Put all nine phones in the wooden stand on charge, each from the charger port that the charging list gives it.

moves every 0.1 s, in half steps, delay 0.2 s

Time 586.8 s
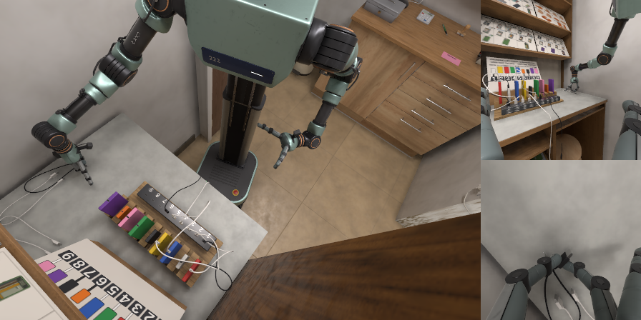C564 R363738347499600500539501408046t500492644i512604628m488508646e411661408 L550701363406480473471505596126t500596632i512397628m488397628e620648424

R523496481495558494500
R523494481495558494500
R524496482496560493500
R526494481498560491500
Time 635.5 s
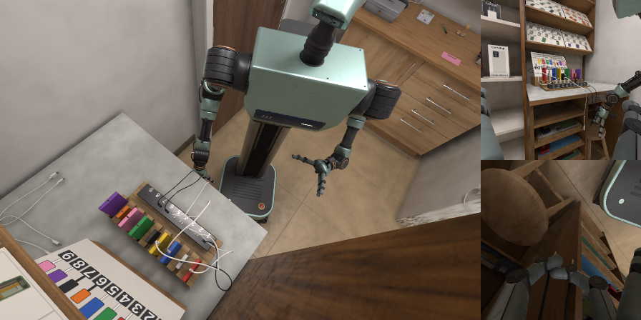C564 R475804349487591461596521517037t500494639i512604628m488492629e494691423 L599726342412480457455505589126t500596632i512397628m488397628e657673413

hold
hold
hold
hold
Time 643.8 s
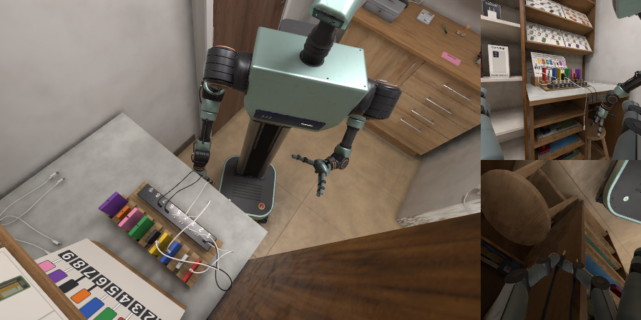C564 R474804348484590460596523514048t500490646i512604628m488507645e494692423 L599726342412480457455505589126t500596632i512397628m488397628e657673413

hold
hold
hold
Rt500501500m500488493
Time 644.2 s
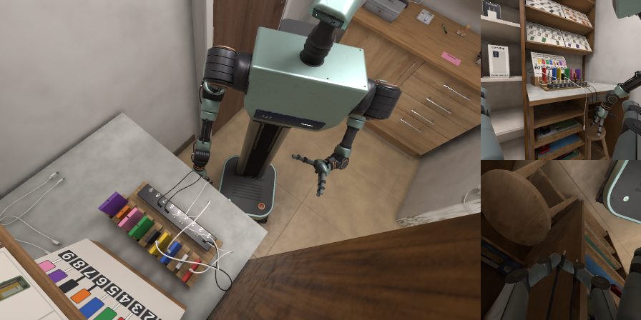C564 R474804348484590460596523514047t500491645i512604628m488507645e494692423 L599726342412480457455505589126t500596632i512397628m488397628e657673413

Rt500503499m500486492
Rt500505498
Rt500511495
Rt500514493
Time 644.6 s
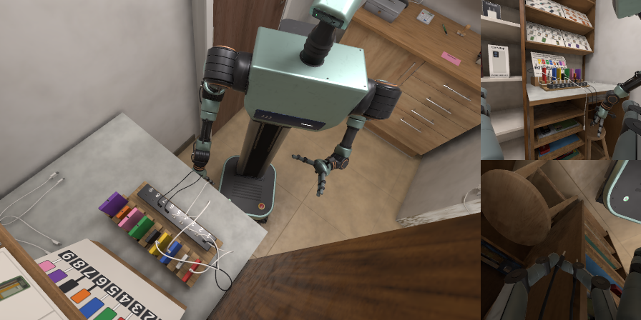C564 R474804348484590460596523514049t500489646i512604628m488506644e494692423 L599726342412480457455505589126t500596632i512397628m488397628e657673413

Rt500516492
Rt500517491m500487493
hold
hold
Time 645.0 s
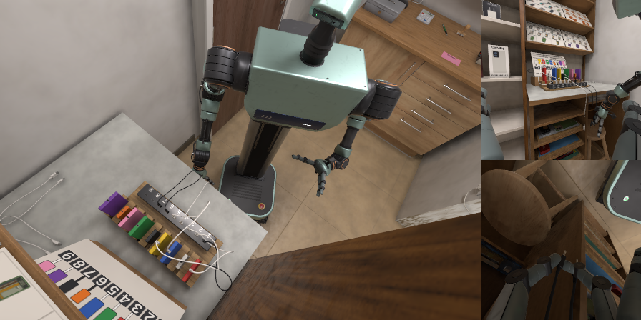C564 R474804348484590460596523514046t500492644i512604628m488508644e494692423 L599726342412480457455505589126t500596632i512397628m488397628e657673413

hold
R506484516503500500500
R511466535508498504500
R506450557518496509500
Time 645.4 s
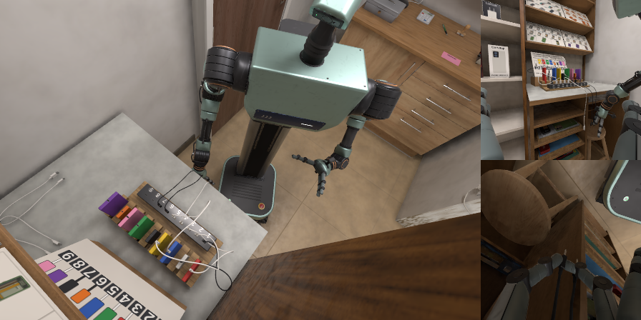C564 R474804349484591461596523514045t500494644i512604628m488509645e494692423 L599726342412480457455505589126t500596632i512397628m488397628e657673413

R498440572527496514500
R485436572534496519500
R475434570536496522500
R467428564535496523500
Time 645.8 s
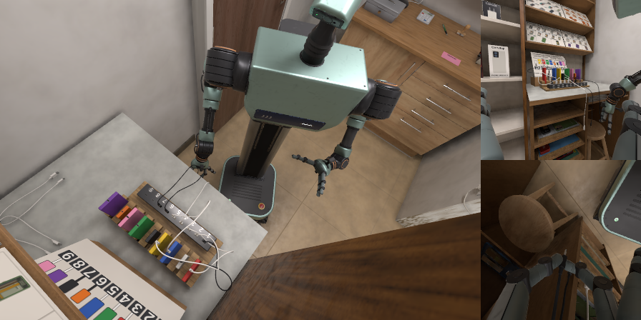C564 R475793363478594475594527521045t500494643i512604628m488510645e495684433 L599726342412480457455505589126t500596632i512397628m488397628e657673413

R464424556533498524500
R460420552532498526500
R458416543530498527500
R457414533527498527500
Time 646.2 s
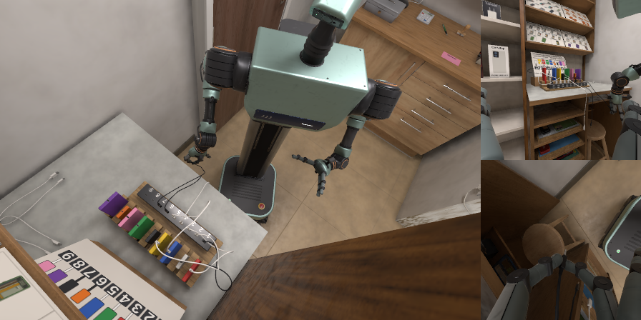C564 R467776377462593498588536531045t500494643i512604628m488510645e494676441 L599726342412480457455505589126t500596632i512397628m488397628e657673413

R455410527527496527500
R454408517526496525500
R453406503526494525500
R452410483524488522500
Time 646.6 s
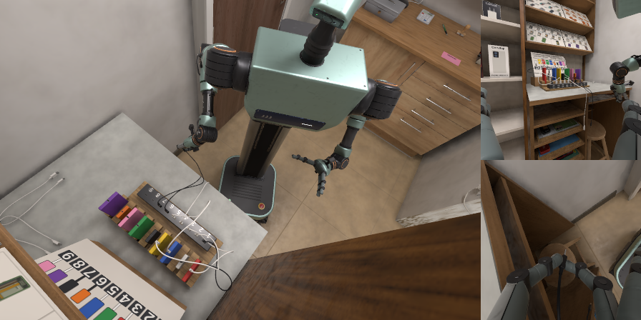C564 R458757385446583515579545542045t500494643i512604628m488510645e490671445 L599726342412480457455505589126t500596632i512397628m488397628e657673413

R452416464519482520500
R452424446517478517500
R454432432515474511500
R458442421512472508500
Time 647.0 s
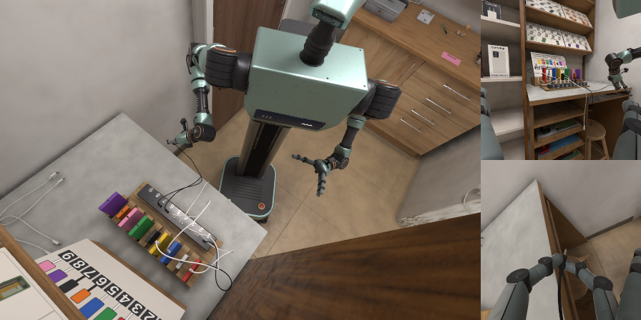C564 R449740382433572521569548554045t500494643i512604628m488510645e480669443 L599726342412480457455505589126t500596632i512397628m488397628e657673413

R461450415509472508500
R464454413508472506500
R467454410507472505500
R471454409504474505500
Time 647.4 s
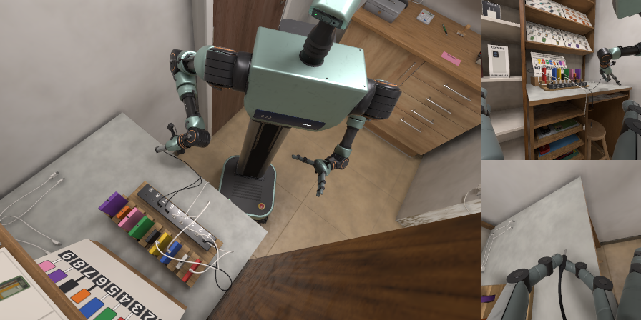C564 R438725363425565511550546573045t500494643i512604628m488510645e464671433 L599726342412480457455505589126t500596632i512397628m488397628e657673413

R473452411503476503500
R477448410498478501500
R483444410497480500500
R489440415497482497500
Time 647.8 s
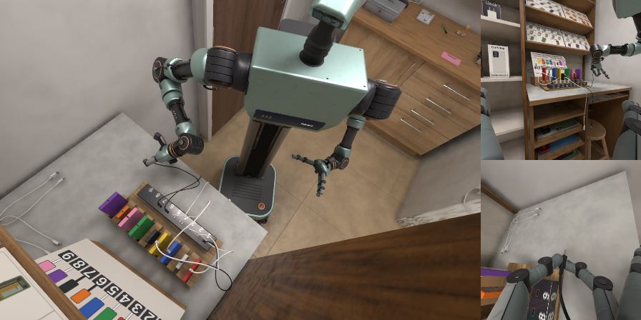C564 R432715343422563498534545582045t500494643i512604628m488510645e450672420 L599726342412480457455505589126t500596632i512397628m488397628e657673413

R493436417494486492500
R502434418488490486500
R512436417485494479500
R526446416480496467500
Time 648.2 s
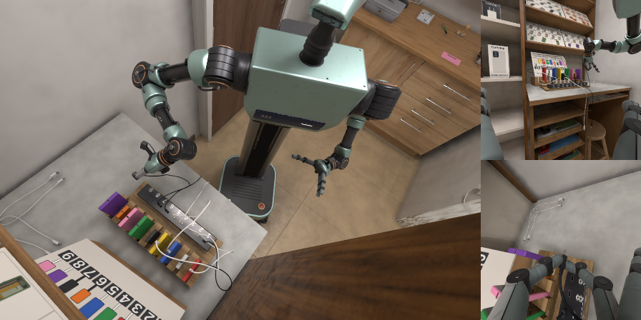C564 R429702324426566486526547584045t500494643i512604628m488510645e437666404 L599726342412480457455505589126t500596632i512397628m488397628e657673413

R538454414476498455500
R546464415475502445500
R549476418476504440500
R550478417473504436500
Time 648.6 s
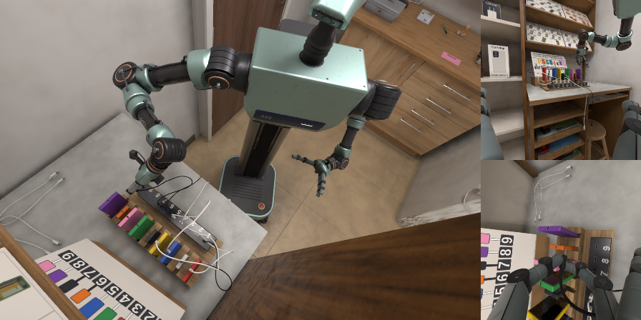C564 R435691305446580474538551577045t500494643i512604628m488510645e429656390 L599726342412480457455505589126t500596632i512397628m488397628e657673413

R545480416474506438500
R532496413475508442500
R520518411479508450500
R505552434487506469500
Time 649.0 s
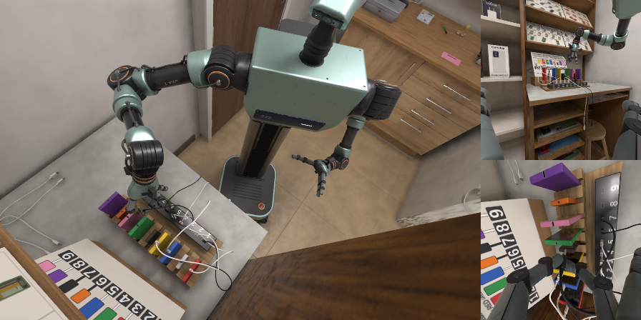C564 R446687287484590459563541566045t500494643i512604628m488510645e427653383 L599726342412480457455505589126t500596632i512397628m488397628e657673413

R501578460493502485500
R500576487
R501554502
R501530504
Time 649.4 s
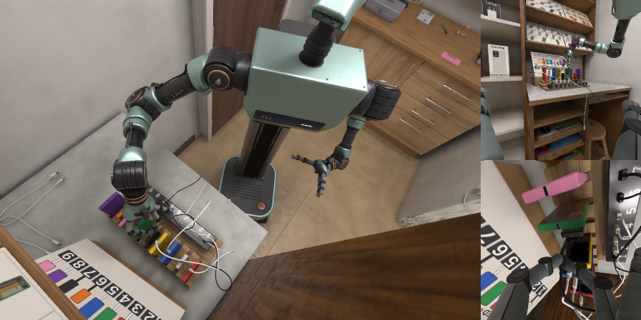C564 R447697274501588452573532560045t500494643i512604628m488510645e436670377 L599726341412480457455505589126t500596632i512397628m488397628e657673413

hold
hold
hold
hold
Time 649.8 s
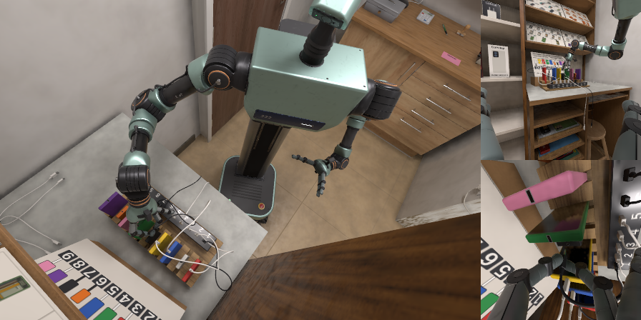C564 R447704274501588452573533560045t500494643i512604628m488510645e439674379 L599726342412480457455505589126t500596632i512397628m488397628e657673413

hold
R503496503
hold
hold
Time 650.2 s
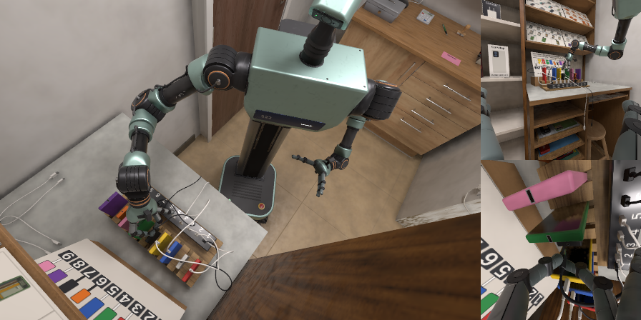C564 R447704274501588452573533560045t500494643i512604628m488510645e439674379 L599726342412480457455505589126t500596632i512397628m488397628e657673413

hold
R498498501502496496500
R498498501504492492500
R497498500502492490500
R496498498502492490500
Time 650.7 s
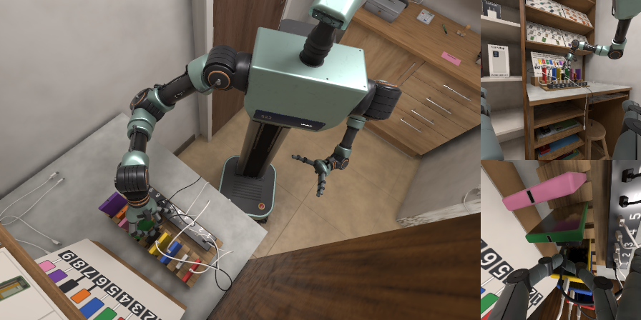C564 R447704275504588453572530562045t500494643i512604628m488510645e439673379 L599726342412480457455505589126t500596632i512397628m488397628e657673413

R499498498502490490500
R499498498502490490500
R497498500502490490500
R498496501504492492500
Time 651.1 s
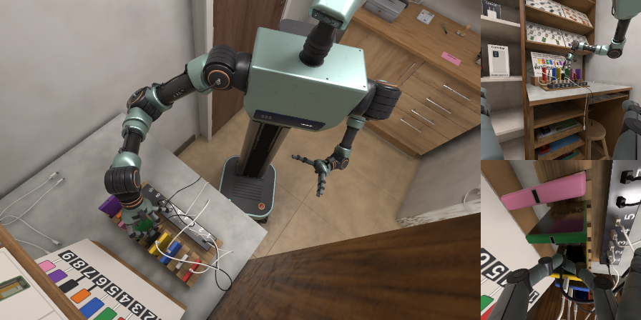C564 R447704274513588455570524568045t500494643i512604628m488510645e437671378 L599726342412480457455505589126t500596632i512397628m488397628e657673413

R500496500502496496500
hold
hold
hold
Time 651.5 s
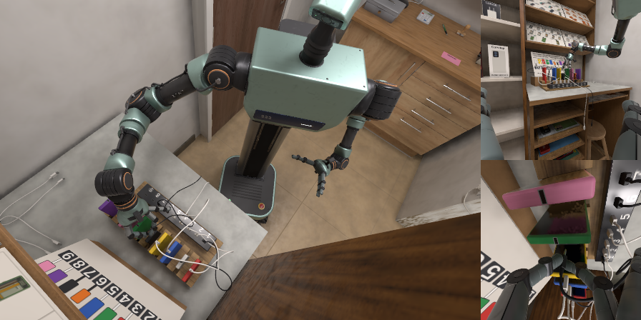C564 R446704274520588457568519571045t500494643i512604628m488510645e436670376 L599726341412480457455505589126t500596632i512397628m488397628e657673413

R501504502499494498500
R500508500496490498500
R500510500496488498500
R500510500499488498500
R500508500497488500500
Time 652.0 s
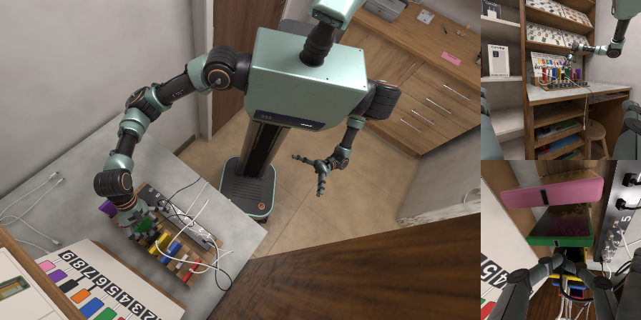C564 R447705274523587457564520574045t500494643i512604628m488510645e436670377 L599726342412480457455505589126t500596632i512397628m488397628e657673413

R502506499496488498500
R500506500
R501504502
R501506502
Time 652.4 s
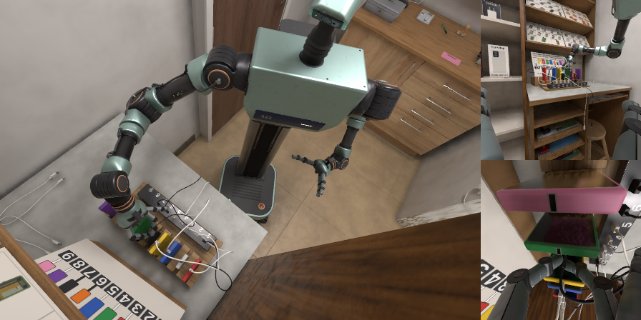C564 R446707274527586457558521579045t500494643i512604628m488510645e437671377 L599726341412480457455505589126t500596632i512397628m488397628e657673413

R503508500
R503508500
R501508502
R500510503
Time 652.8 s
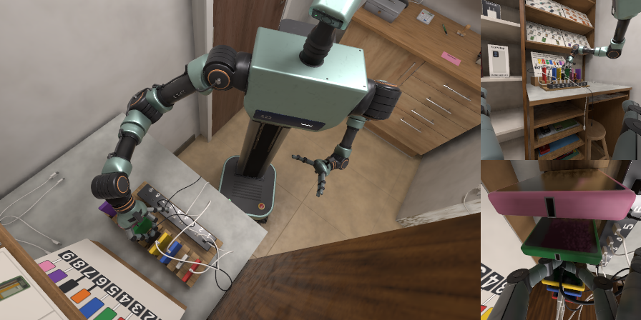C564 R447709273528586457558521579045t500495643i512604628m488510645e437672377 L599726342412480457455505589126t500596632i512397628m488397628e657673413

R501510502
R500510500
R500512500
R501514502t500496502
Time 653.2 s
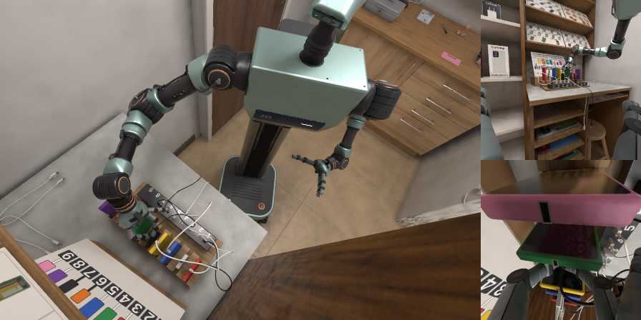C564 R447711274528586457558521579045t500495643i512604628m488510645e438673377 L599726342412480457455505589126t500596632i512397628m488397628e657673413

R501516502
R500518500
R499516498t500505498
R499518498503500500500t500512495
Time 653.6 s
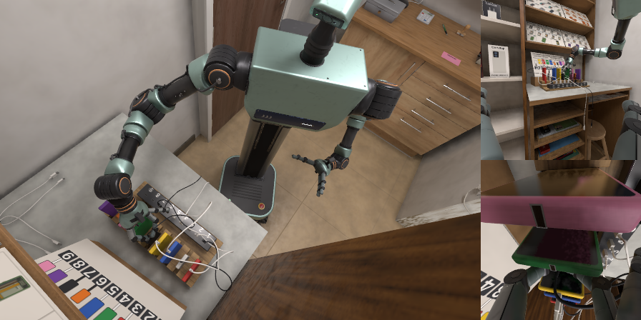C564 R447712274527586456558522579049t500488645i512604628m488505643e439673377 L599726342412480457455505589126t500596632i512397628m488397628e657673413

Rt500518491
Rt500522490
R497516500t500522488
R497510500t500522488
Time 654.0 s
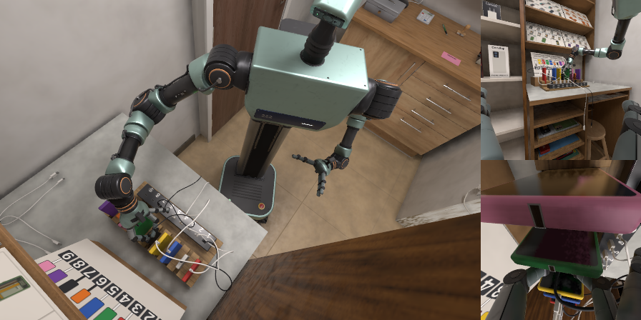C564 R447712274527586456557522579047t500491643i512604628m488507643e439674377 L599726342412480457455505589126t500596632i512397628m488397628e657673413

R498506501t500522488
hold
Rt500519489
Rt500517490
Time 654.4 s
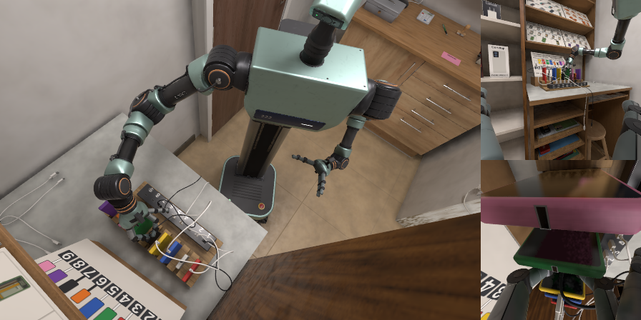C564 R447712273527586457557522579044t500496643i512604628m488511644e439674377 L599726342412480457455505589126t500596632i512397628m488397628e657673413

R503506503
hold
hold
hold
Rt500491503m500502499
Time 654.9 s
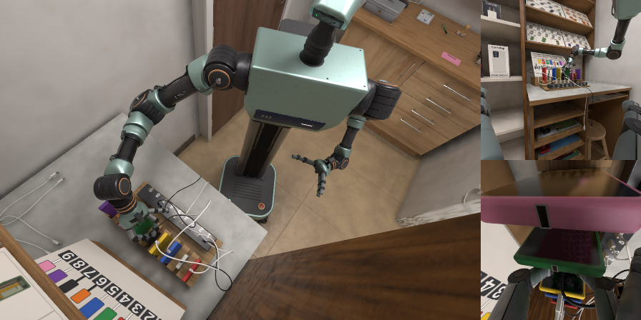C564 R447712273527586457558521579044t500496643i512604628m488511645e439674376 L599726342412480457455505589126t500596632i512397628m488397628e657673413

Rt500483505m500508498
Rt500478505
Rt500477504m500509498
Rt500484502m500510501
R499504498t500499500m500506502
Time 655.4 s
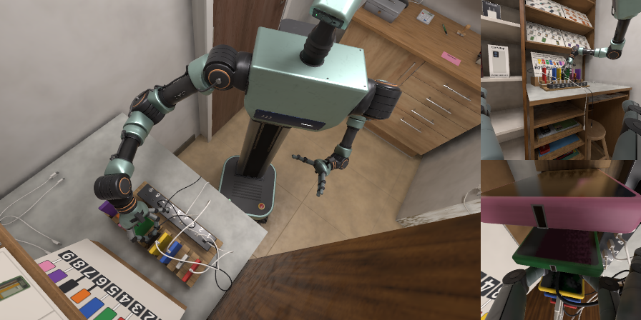C564 R447712274527586457557521579058t500485646i512604628m488516643e439674377 L599726342412480457455505589126t500596632i512397628m488397628e657673413

Rt500512499m500504504
Rt500515498m500502504
Rt500511499
Rt500506499m500506504
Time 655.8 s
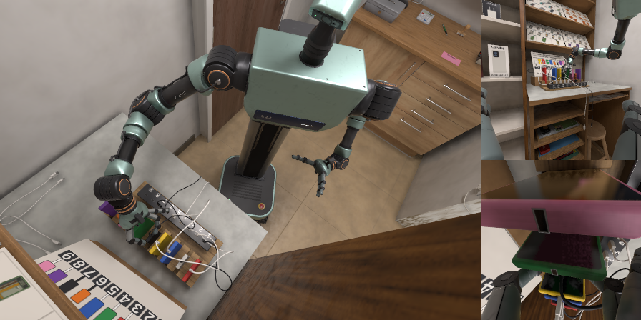C564 R447713273527586457558521579069t500476647i512604628m488521643e439674377 L599726341412480457455505589126t500596632i512397628m488397628e657673413

Rt500507498m500509504
Rt500510496m500512504
Rt500511496m500515503
Rt500511496m500516502
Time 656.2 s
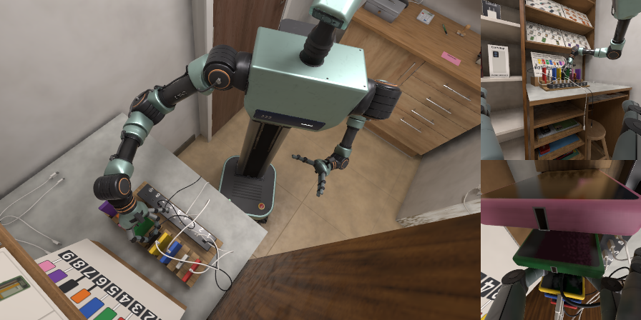C564 R447712274528586457558521579060t500484647i512604628m488521645e439674376 L599726342412480457455505589126t500596632i512397628m488397628e657673413

R503506503500502503500t500508498m500515501
R501502507498506507500t500505499m500512500
R500496510496510511500
R499492511495512512500t500494501m500491500
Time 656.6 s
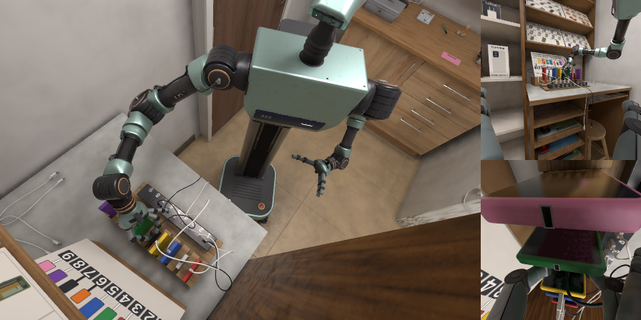C564 R446711273527586456558522579058t500490645i512604628m488527645e438673377 L599726342412480457455505589126t500596632i512397628m488397628e657673413

R500490510496510511500t500490501m500488500
Rt500495500m500488500
R501496502498502501500t500501500
R503498500
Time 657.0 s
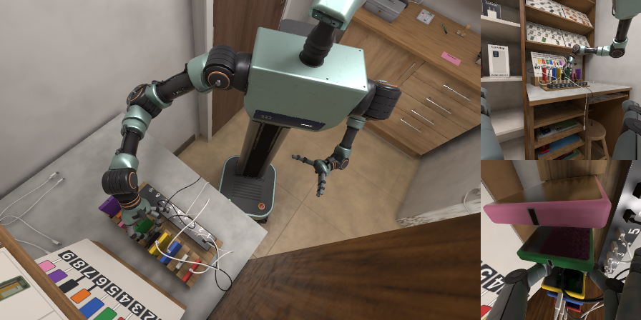C564 R446710275517586452562528573060t500487646i512604628m488524645e436670381 L599726342412480457455505589126t500596632i512397628m488397628e657673413

Rt500502500
Rt500504500m500498501
Rm500501501
Rm500502501
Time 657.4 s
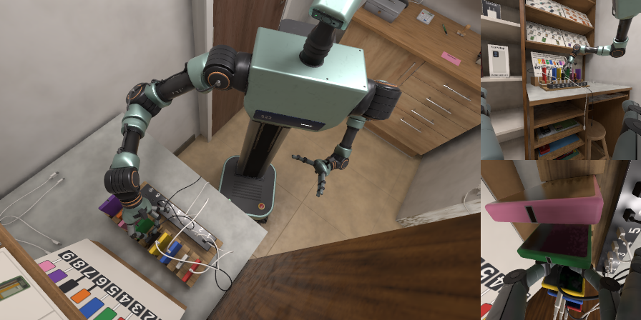C564 R446710275516586452562529573057t500487646i512604628m488519645e436670382 L599726342412480457455505589126t500596632i512397628m488397628e657673413

hold
hold
Rm500501500
Rm500501500
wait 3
R504498502
R508498504
R508498504
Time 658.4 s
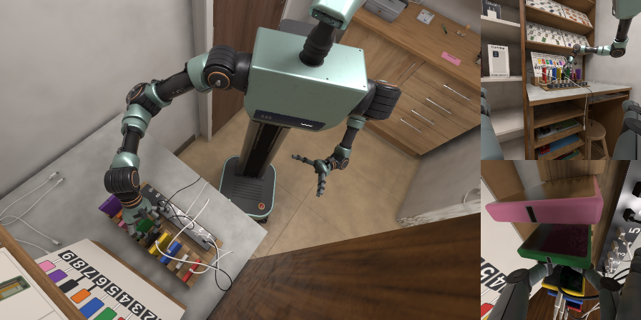C564 R446710275516586452562529573054t500491646i512604628m488521647e436670382 L599726342412480457455505589126t500596632i512397628m488397628e657673413

hold
Rt500501499
hold
Rt500501498
